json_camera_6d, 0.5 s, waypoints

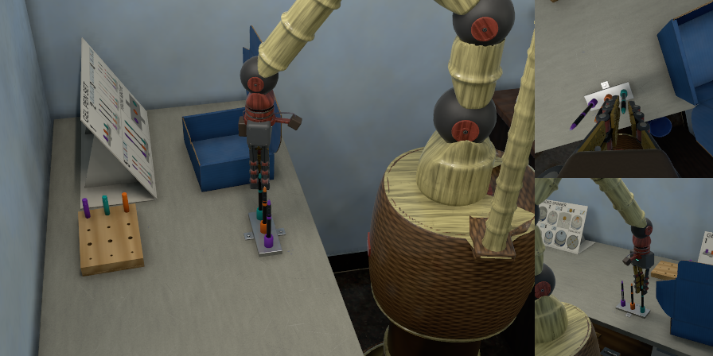R -16 1 1728, 0 79 61, 8 -61 79, 17. Base. Camera 1193, 0 -79 -61
{"arm": {"position": [-0.016, 0.001, 1.728], "rotation": [-0.997, -0.045, 0.065, 0.079, -0.608, 0.790], "gripper": 0.017}, "base": [0.000, 0.000, 0.000]}

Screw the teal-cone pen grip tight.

{"arm": {"position": [-0.017, 0.002, 1.728], "rotation": [-0.457, 0.545, -0.703, -0.889, -0.280, 0.362], "gripper": 0.017}, "base": [0.000, 0.000, 0.000]}
